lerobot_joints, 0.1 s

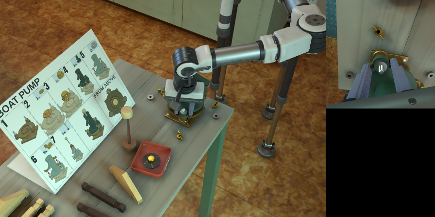R joints -28 92 96 95 82 86 -75, 722 -179 851, -12 -1 -99, 16 -99 -1, 34. Torso joints 624. Camera 1557 1 1787, -65 -19 -74, -29 96 0
{"j1.pos": -28.0, "j2.pos": 91.9, "j3.pos": 96.3, "j4.pos": 94.8, "j5.pos": 82.1, "j6.pos": 85.8, "j7.pos": -75.1, "grip.pos": 31, "t1.pos": 623.9}

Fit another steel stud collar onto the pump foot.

{"j1.pos": -28.2, "j2.pos": 94.2, "j3.pos": 93.9, "j4.pos": 95.0, "j5.pos": 79.7, "j6.pos": 87.8, "j7.pos": -75.3, "grip.pos": 31, "t1.pos": 624.0}
